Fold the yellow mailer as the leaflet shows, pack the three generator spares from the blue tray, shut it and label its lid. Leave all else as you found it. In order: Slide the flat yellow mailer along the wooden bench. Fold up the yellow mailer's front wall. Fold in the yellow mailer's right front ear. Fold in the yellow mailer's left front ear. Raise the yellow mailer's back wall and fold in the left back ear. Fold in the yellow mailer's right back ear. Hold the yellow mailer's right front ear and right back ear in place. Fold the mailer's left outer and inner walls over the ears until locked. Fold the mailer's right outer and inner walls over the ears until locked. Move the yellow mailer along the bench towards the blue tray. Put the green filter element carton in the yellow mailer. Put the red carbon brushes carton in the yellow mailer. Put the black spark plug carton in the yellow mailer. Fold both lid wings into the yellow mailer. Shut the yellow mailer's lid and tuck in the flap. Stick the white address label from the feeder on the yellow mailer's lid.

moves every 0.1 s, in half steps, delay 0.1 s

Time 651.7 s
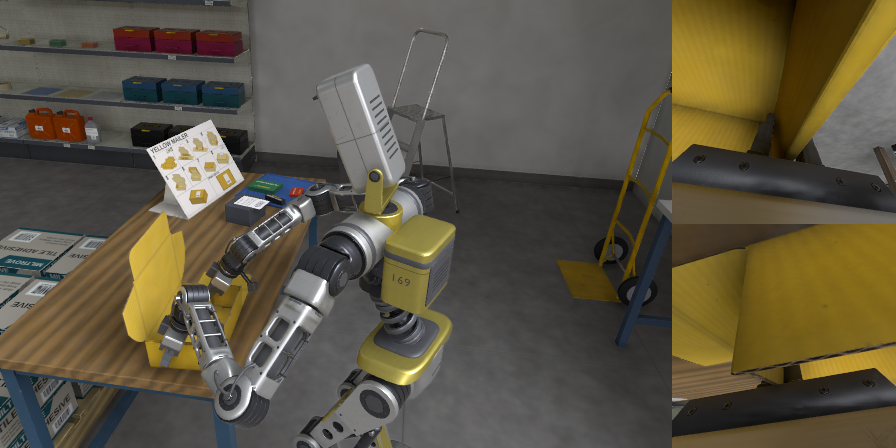C528 R410725546443582504493500400002e492663592 L400725484458591505491502400026e460690421

R502520527 L491500472489498503500
R503520530 L490502471
L490502471
L490504473490496501500
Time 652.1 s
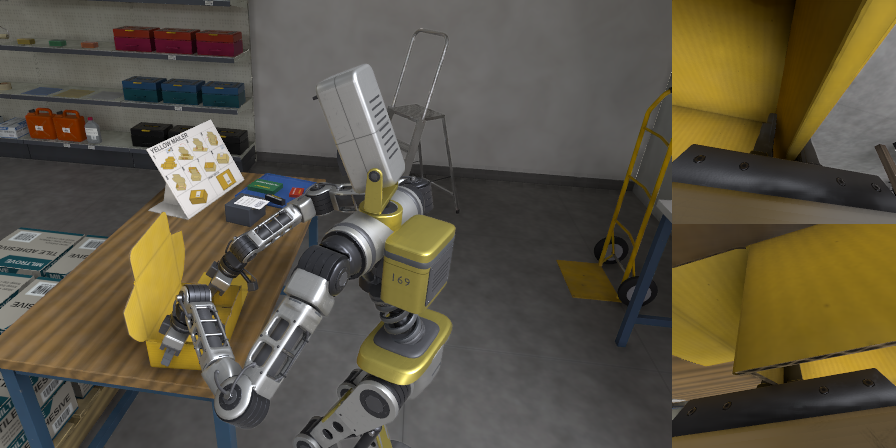C528 R410725546443582503494499400002e492663592 L401724484458591505490501401022e460689420

hold
L491504476490496501488
L491504480
L491504483
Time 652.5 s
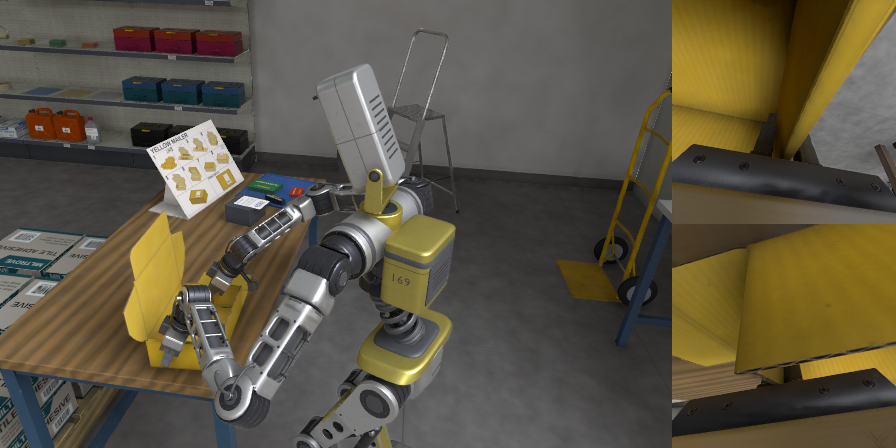C528 R410725546443582503494499400002e493663593 L401724484458591505490501401022e460689420

L493506489490498501500
L492504490
R500520519 L494504499497498501500
R500520512 L495506504500498500500
